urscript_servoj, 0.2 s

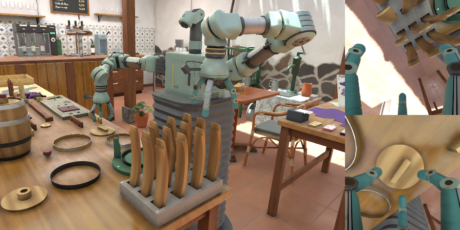R joints 94 77 -106 126 -126 96 7, 352 -380 86, 0 0 -100, -97 -24 0, 71, tips 0 -51 147, 35 20 147, -34 20 147. L joints -7 122 19 114 -90 104 -93, 351 405 332, 0 0 -100, 0 -100 0, 142, tips 0 82 147, 71 -41 147, -71 -41 147. Torso joints 374. Base. Camera 966 925 545, -63 -72 -30, -76 65 3
servoj([1.6321, 1.3499, -1.8440, 2.2019, -2.1952, 1.6690, 0.1189]) # right
rq_move(127) # right
set_thumb([0.000, -0.051, 0.147]) # right
set_index([0.035, 0.020, 0.147]) # right
set_middle([-0.034, 0.020, 0.147]) # right
servoj([-0.1225, 2.1257, 0.3233, 1.9862, -1.5641, 1.8069, -1.6147]) # left
rq_move(0) # left
set_thumb([0.000, 0.082, 0.147]) # left
set_index([0.071, -0.041, 0.147]) # left
set_middle([-0.071, -0.041, 0.147]) # left
set_torso([0.374])
set_base([0.000, 0.000, 0.0000])

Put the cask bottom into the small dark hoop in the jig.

rq_move(163) # right
set_thumb([0.000, -0.040, 0.147]) # right
set_index([0.025, 0.014, 0.147]) # right
set_middle([-0.025, 0.015, 0.147]) # right
